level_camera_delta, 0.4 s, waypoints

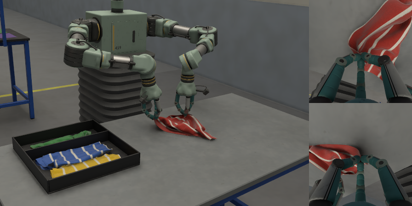R 24 593 1472, 19 98 8, -61 6 79, 3, tips 0 -9 146, 8 5 146, -9 5 147. L 162 599 1540, 0 100 1, 13 1 -99, 0, tips 0 10 146, 3 -4 146, -6 -2 142. Base. Camera 655, 1 34 94, 100 -4 0

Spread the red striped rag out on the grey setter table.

R500500500500500500527t500525483i469482473m532482473 L500491508500492500524t500476485i472518473m522511483 B500500500
